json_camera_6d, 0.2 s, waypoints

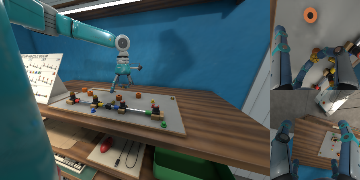R 264 -159 76, 0 95 32, -68 -24 69, 126, tips 0 -73 123, 72 0 123, 0 72 123, -72 0 123. L -62 -12 492, -1 94 34, 80 21 -56, 16, tips 0 15 111, 84 0 118, 0 -14 111, -82 0 119. Base. Head 47 19. Camera 234, 0 -95 -33
{"right": {"position": [0.264, -0.159, 0.076], "rotation": [-0.731, 0.220, -0.646, -0.683, -0.238, 0.691], "gripper": 0.126, "thumb": [0.000, -0.073, 0.123], "index": [0.072, 0.000, 0.123], "middle": [0.000, 0.072, 0.123], "ring": [-0.072, 0.000, 0.123]}, "left": {"position": [-0.062, -0.012, 0.492], "rotation": [0.593, -0.266, 0.760, 0.805, 0.207, -0.556], "gripper": 0.016, "thumb": [0.000, 0.015, 0.111], "index": [0.084, 0.000, 0.118], "middle": [0.000, -0.014, 0.111], "ring": [-0.082, 0.000, 0.119]}, "base": [0.000, 0.000, 0.000], "head": [0.820, 0.331]}

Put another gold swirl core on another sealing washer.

{"right": {"position": [0.263, -0.160, 0.076], "rotation": [-0.731, 0.222, -0.646, -0.683, -0.238, 0.691], "gripper": 0.126, "thumb": [0.000, -0.073, 0.123], "index": [0.072, 0.000, 0.123], "middle": [0.000, 0.072, 0.123], "ring": [-0.072, 0.000, 0.123]}, "left": {"position": [-0.058, 0.015, 0.412], "rotation": [0.588, -0.267, 0.763, 0.809, 0.203, -0.552], "gripper": 0.002, "thumb": [0.000, 0.012, 0.109], "index": [0.087, 0.000, 0.116], "middle": [0.000, -0.008, 0.108], "ring": [-0.079, 0.000, 0.120]}, "base": [-0.001, 0.000, 0.001], "head": [0.816, 0.333]}
